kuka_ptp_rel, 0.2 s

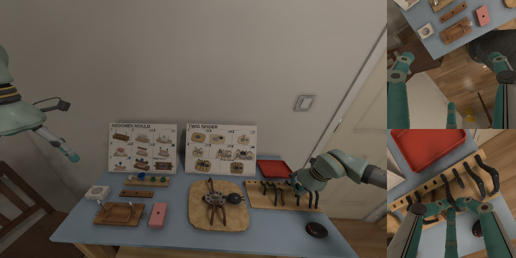R joints 92 73 -105 101 -125 74 -16, 503 -471 98, 31 -5 -95, -85 -46 -25, 12, tips 0 -13 146, 16 9 147, -9 5 146. L joints 147 66 -117 105 -116 140 -105, 368 399 396, 0 0 -100, 0 -100 0, 142, tips 0 82 147, 71 -41 147, -71 -41 147. Torso joints 369. Base. Camera 115 1 629, 87 1 -50, 1 -100 0

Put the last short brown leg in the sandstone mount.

R: PTP_REL {A1 -0.59, A2 0.13, A3 0.03, A4 0.17, A5 -0.21, A6 -1.07, A7 0.15}
R: GRIP(0.0)
